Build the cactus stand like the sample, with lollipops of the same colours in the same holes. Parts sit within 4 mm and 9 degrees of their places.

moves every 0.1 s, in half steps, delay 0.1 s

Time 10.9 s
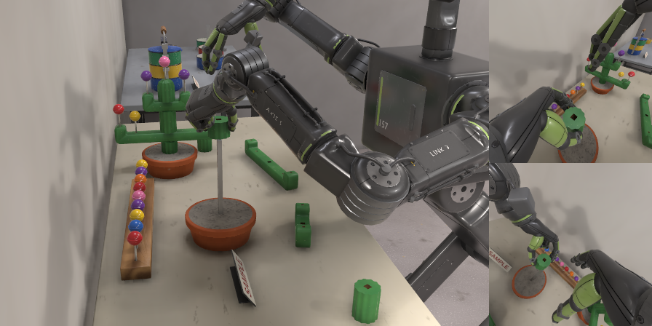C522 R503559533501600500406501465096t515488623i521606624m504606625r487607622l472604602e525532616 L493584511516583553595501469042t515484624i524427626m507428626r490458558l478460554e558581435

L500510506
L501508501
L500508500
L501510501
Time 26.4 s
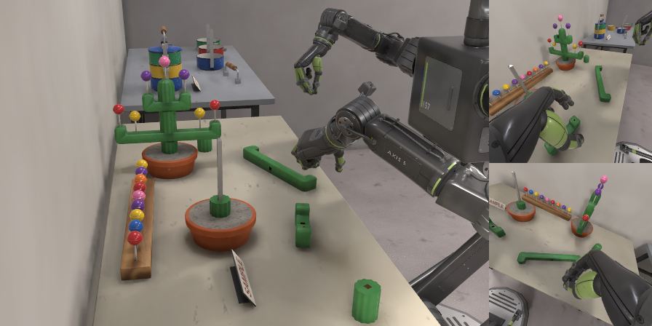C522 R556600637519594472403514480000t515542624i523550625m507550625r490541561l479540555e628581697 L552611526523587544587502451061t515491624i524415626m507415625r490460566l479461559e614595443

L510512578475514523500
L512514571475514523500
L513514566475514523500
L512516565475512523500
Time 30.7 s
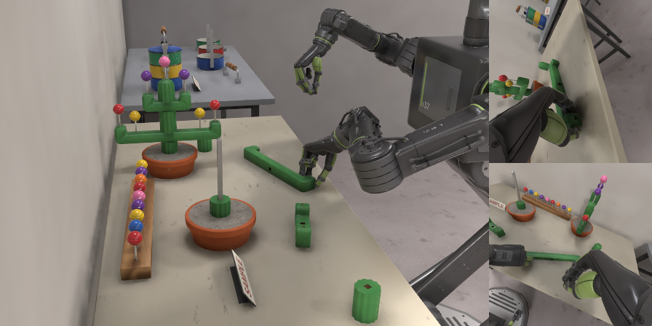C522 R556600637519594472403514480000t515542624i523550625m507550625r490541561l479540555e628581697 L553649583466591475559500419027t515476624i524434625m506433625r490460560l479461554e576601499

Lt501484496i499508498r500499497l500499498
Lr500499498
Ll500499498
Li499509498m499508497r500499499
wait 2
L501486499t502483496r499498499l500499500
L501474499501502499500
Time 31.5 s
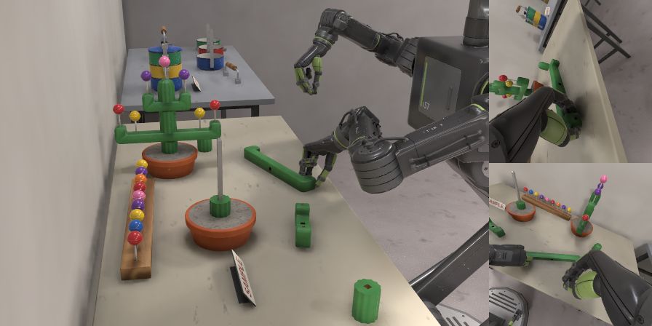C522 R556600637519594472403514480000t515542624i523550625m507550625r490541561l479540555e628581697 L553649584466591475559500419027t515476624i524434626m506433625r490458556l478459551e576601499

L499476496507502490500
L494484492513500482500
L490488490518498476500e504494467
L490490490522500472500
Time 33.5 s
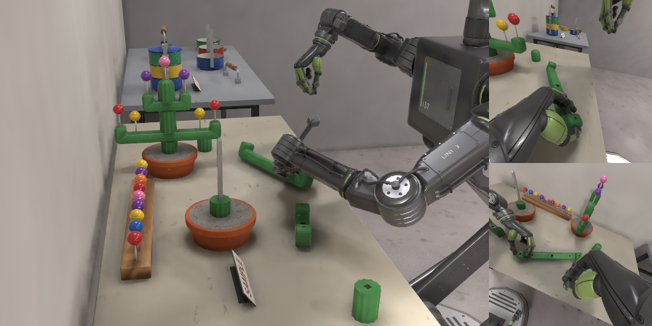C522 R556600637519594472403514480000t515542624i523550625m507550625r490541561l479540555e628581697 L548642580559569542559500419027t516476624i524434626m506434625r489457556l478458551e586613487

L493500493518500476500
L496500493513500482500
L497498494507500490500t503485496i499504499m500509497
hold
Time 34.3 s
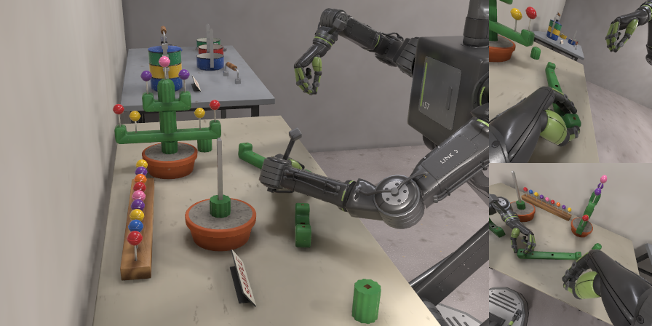C522 R556600637519594472403514480000t515542624i523550625m507550625r490541561l479540555e628581697 L546642579570550551558501419024t514474624i524437625m506433625r489457556l478458551e587617492

L501508499
L501508499
hold
Lt504484496
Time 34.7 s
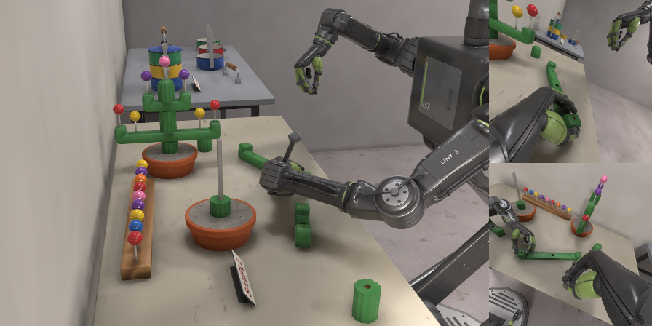C522 R556600637519594472403514480000t515542624i523550625m507550625r490541561l479540555e628581697 L546643579571549551559501419024t514475624i524438625m506433625r489457556l478458551e587618493

hold
Lt503488497i499503499m500507498
Lt501496499i499501499m500502499
L501506499t500501500i500499500m500499500
L500504497t500503500i500496500m500497500
L500502497t500505500i500494501m500495500
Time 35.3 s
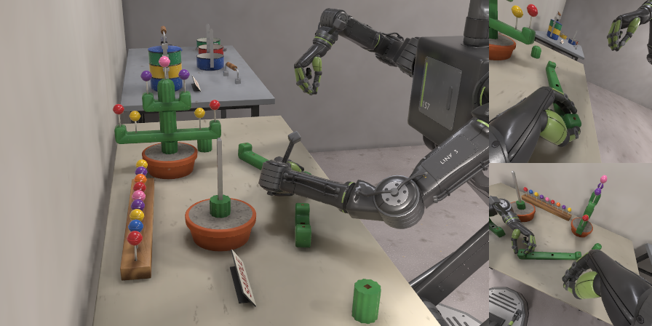C522 R556600637519594472403514480000t515542624i523550625m507550625r490541561l479540555e628581697 L546643578571549551558501419026t514476624i524438624m507432625r489457556l478458551e587618493

L496498493t501516500i500479501m500483500r500502504l501502503
L489494489t501513500i499476500m500486500r500501503l501503504e490486499
L480484483t501508500i499482500r500502507l500501504
L476478479i499495500m500498500r500501504l501502504
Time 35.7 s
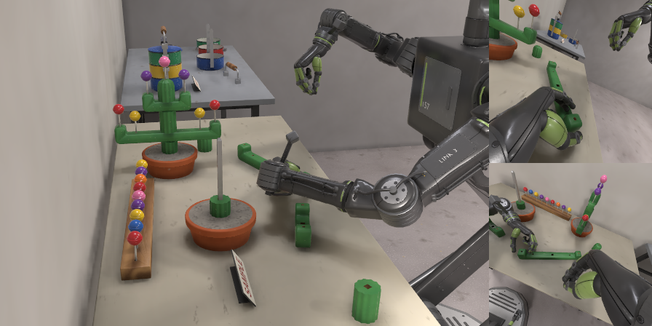C522 R556600637519594472403514481000t515542624i523550625m507550625r490541561l479540555e628581697 L544643577571549551558500419054t514488624i524420625m507419625r490458559l478460553e586617493

L472476478i500502500r500500504
L472478478i500504500r500500502l501501503
L483484486r500500502
Lr500500502
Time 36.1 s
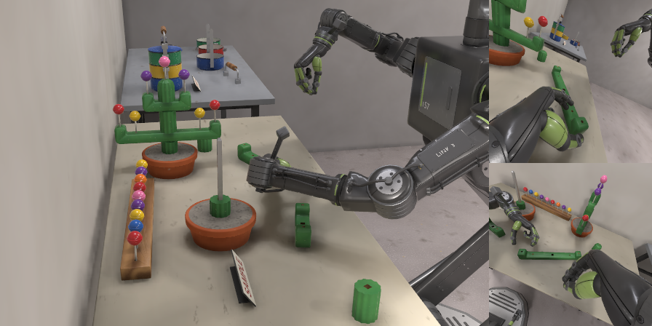C522 R556600637519594472403514480000t515542624i523550625m507550625r490541561l479540555e628581697 L538639573571549551559500419059t515490624i524416625m507417625r490459563l479462557e583612494

Ll500500502
Lr500501501
Lr500501501
hold
L504494496
L518472490
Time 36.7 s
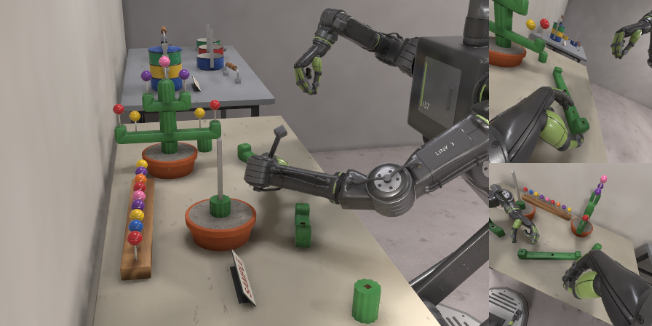C522 R556600637519594472403514480000t515542624i523550625m507550625r490541561l479540555e628581697 L537638572571549551558500419058t515490624i524417625m507417625r490460566l478461560e583611494

L534446483
L549430476
L558424470e522488432
L565422468e522484432
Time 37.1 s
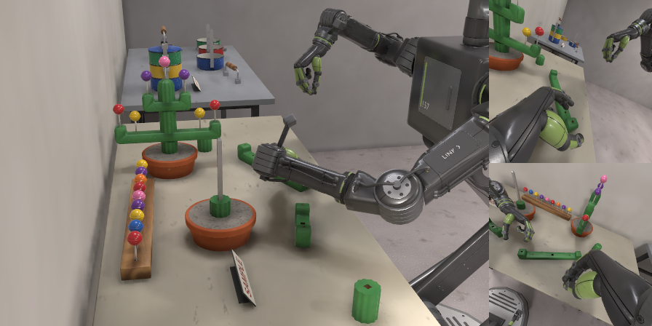C522 R556600637519594472403514480000t515542624i523550625m507550625r490541561l479540555e628581697 L544628569570550551559500419058t515490624i524417625m507417625r490460566l478461560e586612485

L565428468500502500500e524484439
L559442471e524488450
L547458478e520492463
L527478487
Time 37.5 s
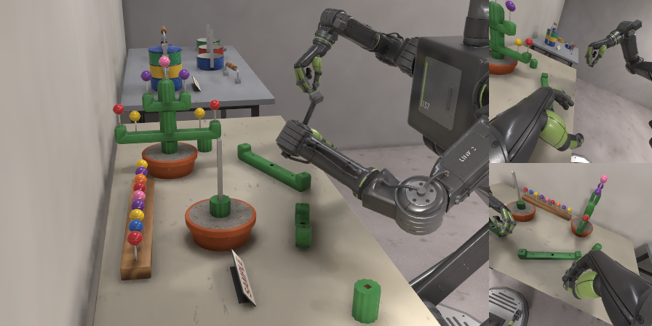C522 R556600637519594472403514480000t515542624i523550625m507550625r490541561l479540555e628581697 L557613563570550551559500419058t515490624i524417625m507417625r490460566l478461560e591608471

hold
hold
hold
B501500500
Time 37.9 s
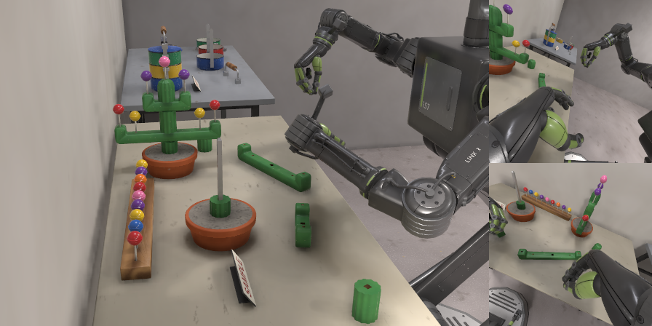C522 R556600637519594472403514480000t515542624i523550625m507550625r490541561l479540555e628581697 L560611562571550551558500419058t515490624i524417625m507417625r490460566l478461560e593608468

B507503503
L501498499 B519509509
B532516516
B542521521
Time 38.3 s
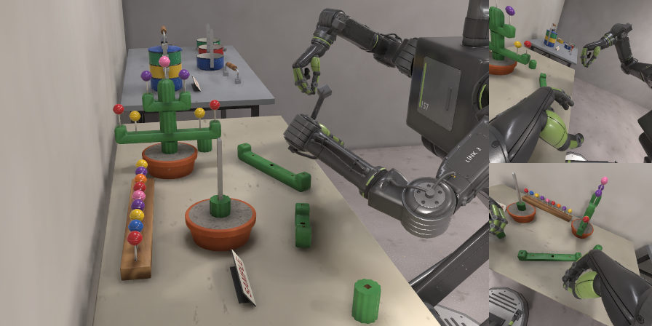C522 R554600636519594472403513480000t515542624i523550625m507550625r490541561l479540555e623581694 L559610560570550551559500419058t515490624i524417625m507417625r490460566l478461560e591608465

B549525525
B552527526
B552526526
B547523523
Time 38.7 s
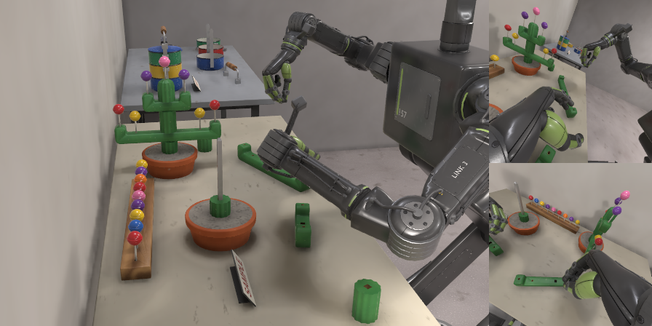C522 R529600612521594474405514472000t515542624i523550625m507550625r490541561l479540555e596581677 L540611537566549556565500424058t515490624i524417625m507417625r490460566l478461560e580608447

B540520520
B529515515
B516508509
hold
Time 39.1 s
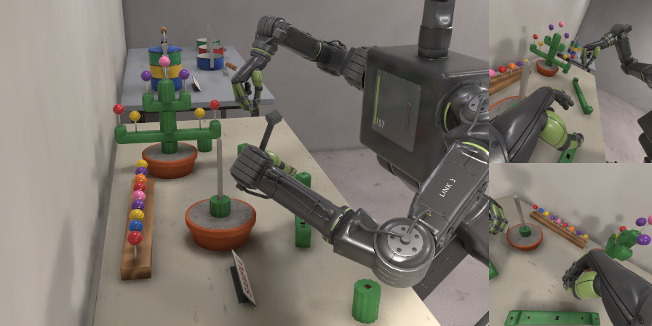C522 R512600594523594475407514467000t515542624i523550625m507550625r490541561l479540555e574581662 L527611519563549560569500428058t515490624i524417625m507417625r490460566l478461560e572608430

hold
hold
hold
hold
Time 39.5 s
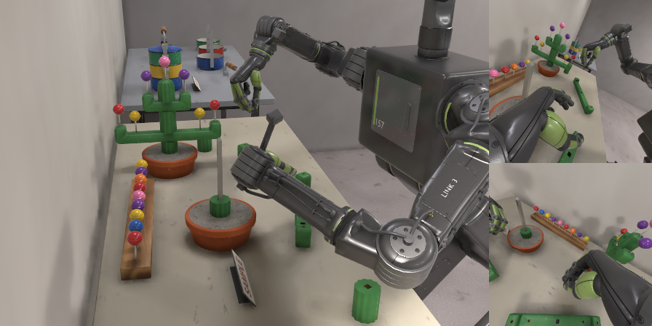C522 R511600592522594475407513466000t515542624i523550625m507550625r490541561l479540555e573581661 L527610518562550560570500428058t515490624i524417625m507417625r490460566l478461560e572608429

hold
hold
hold
hold
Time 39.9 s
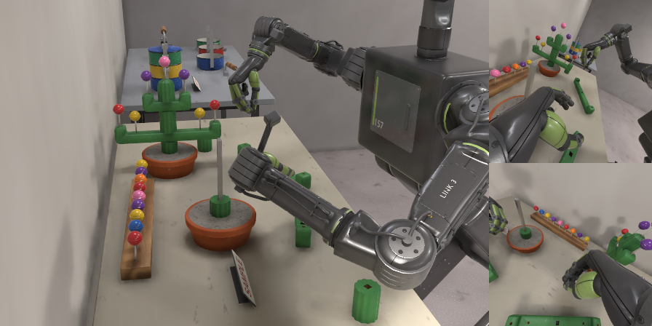C522 R510600591523594475407514466000t515542624i523550625m507550625r490541561l479540555e572581660 L525611517562549561570500428058t515490624i524417625m507417625r490460566l478461560e572608429

hold
R501502499 L501502499
R501514499e500516500 L501514499e500516500
R503530497e500534500 L501532499e500534500
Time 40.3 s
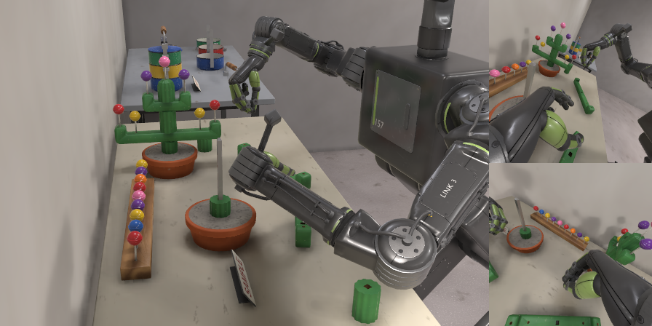C522 R510600591523594475407514466000t515542624i523550625m507550625r490541561l479540555e572581661 L526611517562549560570500428058t515490624i524417625m507417625r490460566l478461560e572608429

R503542497e500544500 L501544499e500544500
R501542499e500542500 L501542499e500544500
R501536499e500542500 L501536499e500542500
R501524499e497534500 L501524499e499530499
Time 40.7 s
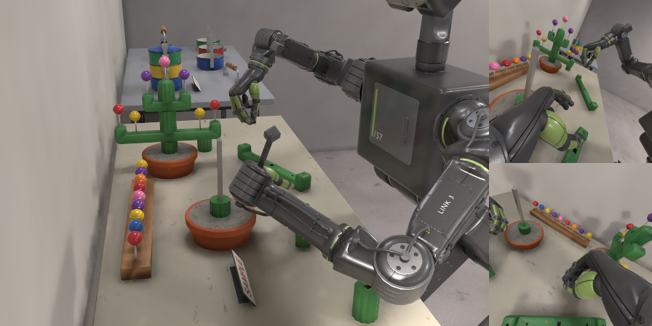C522 R510608591523594475407514466000t515542624i523550625m507550625r490541561l479540555e573589661 L526619517562549560570500428058t515490624i524417625m507417625r490460566l478461560e572616429

L501508499
hold
hold
hold
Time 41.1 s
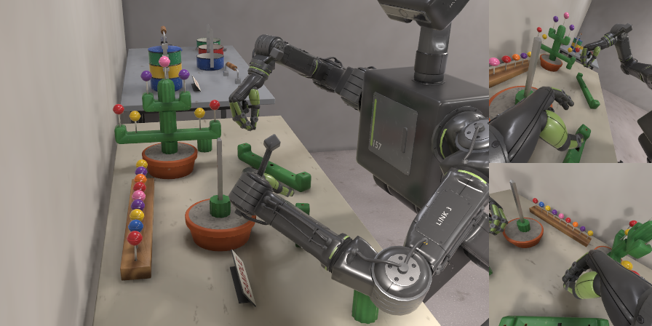C522 R510612591523594475407513466000t515542624i523550625m507550625r490541561l479540555e572594660 L526623517562549561570500428058t515490624i524417625m507417625r490460566l478461560e572620429

hold
R514516520500492503500t500503499i500499500m500499500 L524494507
R526534542497484506500t500492501i501510502m500510502r500500502l500500502 L550490515
R533544552494478509500t500476501i502525502m500527502l500499504 L568494522
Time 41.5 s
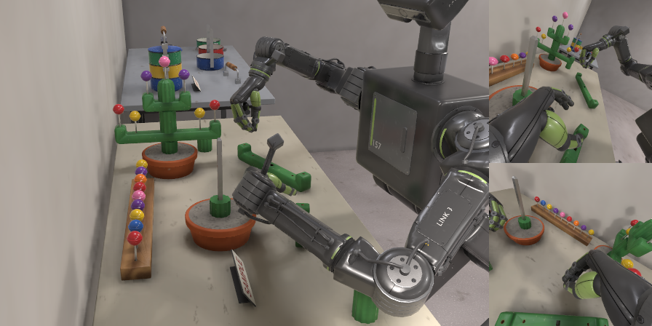C522 R512615594523594476408512462000t515542624i524551625m507551625r490541561l479540555e575595661 L529622518563549561570500428058t515490624i524417625m507417625r490460566l478461560e573620429

R533552552494474511500t500470501i502535501m500529501e583546489 L571498522
R530560552494472511500t500474499i500525499m500525498r500500502l500499503e578548484 L561504518
R527564549494474511500i498513498e565540480 L545506514
R522558541497482509500r500500502e549532481 L526506508
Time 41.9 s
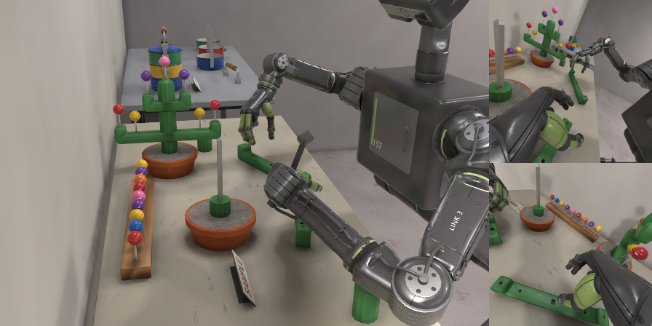C522 R518627606520595475416503445055t515512625i525583627m507581626r490541563l479539559e592605658 L543622523562550561570500428058t515490624i524417625m507417625r490460566l478461560e579622425

R517544531499488504500r500500502
R510524515
Rr500499501
hold
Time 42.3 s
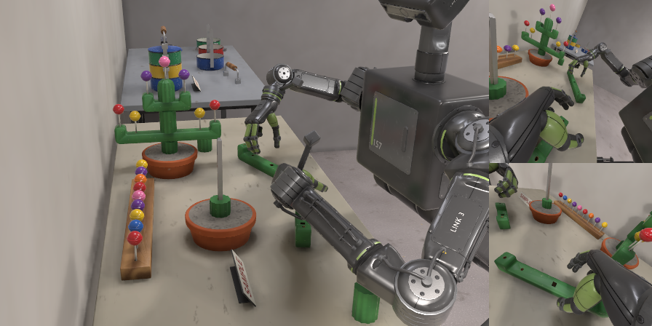C522 R522636612519595475421500439061t515509624i523585626m507585625r490541565l479539559e601610655 L545623524562549561570500428058t515490624i524417625m507417625r490460566l478461560e580623424

hold
hold
hold
L499500499
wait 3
R503522497t500506500i500496500m499495500
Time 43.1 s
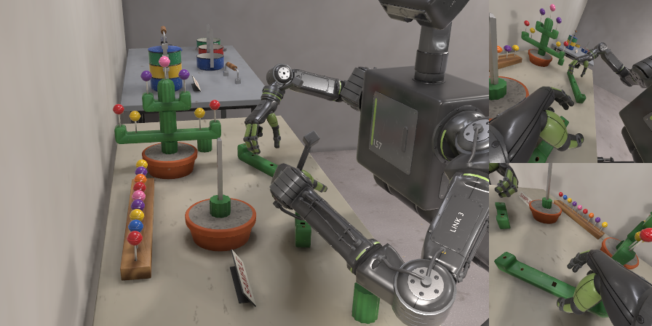C522 R522635612519595475421500439061t515509624i523585626m507585625r490540566l479539559e601610655 L545623524562549561570500428058t515490624i524417625m507417625r490460566l478461560e580623424

R506546494
R507552490i500496500e518514490
R507546487t500504500i500495500m500495500e515516490
R506534489t500504500i500495500m500495500
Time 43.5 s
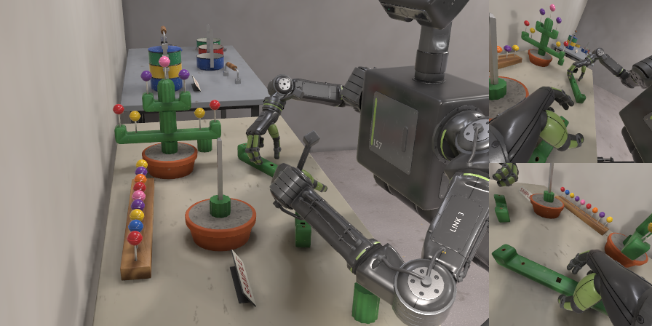C522 R523645611519595475421500439052t515514624i523581626m506580625r490540566l479539559e603611654 L545623524562549561570500428058t515490624i524417625m507417625r490460566l478461560e580623424

R504522493t500504500i500495500
R504510496t500504500i500495500m500496500
Rt500504500i500495500m500496500
Ri500494500m500496500
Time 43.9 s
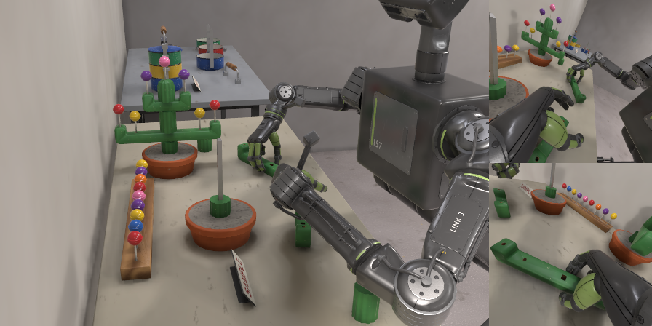C522 R524649610519595475421500439042t515518624i523575626m506575625r490540566l479539559e605612653 L545623524562549561570500428058t515490624i524417625m507417625r490460566l478461560e580623424

R499498499t500504500i500494500m500496500
Rt500504500i500494500m500496500
Rt500504500i500499499m500496500
Rt500501500m500496500
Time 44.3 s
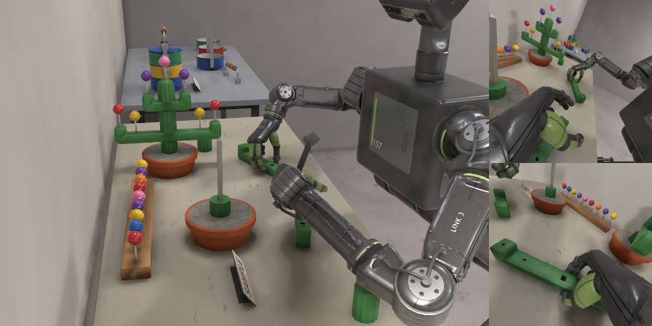C522 R524649610519595475421500439032t515522624i523569626m506569625r490540566l479539559e605612653 L545623524562549561570500428058t515490624i524417625m507417625r490460566l478461560e580623424

Ri500497500m501500500
Rt500506499i500494500m500498499r500500499
Rt501512497i500492499m500496498r500500497l501500497
Rt501515497i499492498m500494498
Rr500500497
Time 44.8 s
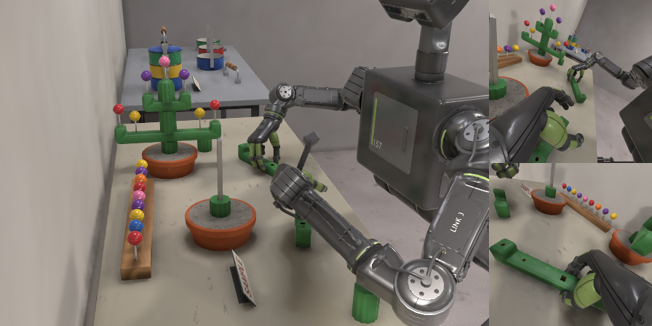C522 R524649610519595476421500439031t515522624i524568626m506569625r490540565l479539559e605612653 L545623524562549561570500428058t515490624i524417625m507417625r490460566l478461560e580623424

Rt501515497i499492498m500494499r500500497l501501497
hold
R501500499r500500497
Rm499494498r500500497l500500498
